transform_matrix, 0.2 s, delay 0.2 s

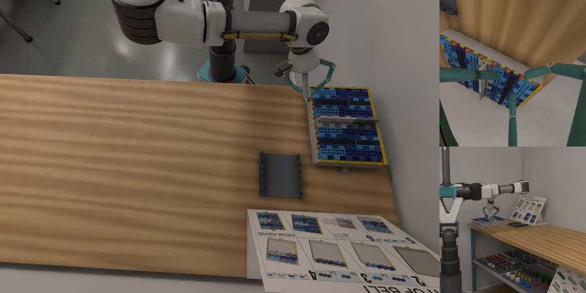R 556 -301 75, 48 5 -88, -34 93 -13, 46, tips 0 -29 167, 25 15 167, -25 14 168. Base. Camera 511 -807 682, -19 28 -94, 84 54 0
matrix: -0.810 -0.337 0.479 0.556 -0.358 0.932 0.051 -0.301 -0.464 -0.130 -0.876 0.075; gripper: 0.046; thumb: 0.000 -0.029 0.167; index: 0.025 0.015 0.167; middle: -0.025 0.014 0.168
base: 0.000 0.000 0.000

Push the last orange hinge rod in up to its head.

matrix: -0.874 -0.455 0.170 0.503 -0.456 0.889 0.038 -0.334 -0.169 -0.044 -0.985 0.114; middle: -0.025 0.014 0.167
